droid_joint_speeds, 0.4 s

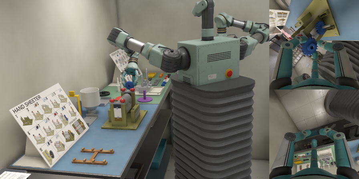R joints 109 73 -81 125 -123 139 92, 342 -358 270, 0 0 -100, -1 100 0, 30, tips 0 -19 147, 21 13 147, -21 12 147. L joints 113 28 -133 94 -104 129 -39, 397 292 169, -57 41 -71, 50 -51 -70, 42, tips 0 19 146, 31 -13 149, -31 -13 149. Torso joints 387. Base. Camera -1277 1000 669, 88 -38 -28, -42 -91 -7

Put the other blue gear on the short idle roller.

[0.00, 0.00, 0.00, 0.01, 0.00, 0.00, 0.00, 0.79, 0.000, 0.000, 0.000, 0.000, 0.000, 0.000, 0.000, 0.000, 0.000, -0.31, -0.06, 0.08, -0.11, -0.21, 0.05, 0.17, 0.81, 0.000, 0.000, 0.000, 0.000, 0.000, 0.000, 0.000, 0.000, 0.000, 0.000, 0.000, 0.000, 0.000]
